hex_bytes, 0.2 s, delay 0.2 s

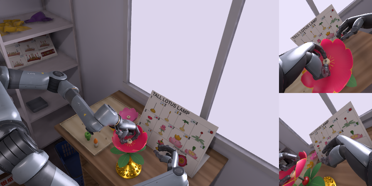R 132 848 686, -69 24 68, 70 0 71, 12, tips 17 32 123, 25 61 124, 6 61 124, -13 40 67. L -8 831 722, 4 99 -11, -78 -4 -62, 9, tips 18 -28 107, 25 -62 109, 6 -44 66, -13 -42 59. Base. Camera 1034, 3 60 80, 100 -5 0

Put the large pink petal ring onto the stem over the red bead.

800800800800800800DFB8008008008008008008008008008008008007ED7F78D781180B804F09800800800800800800800800800800800800800800800
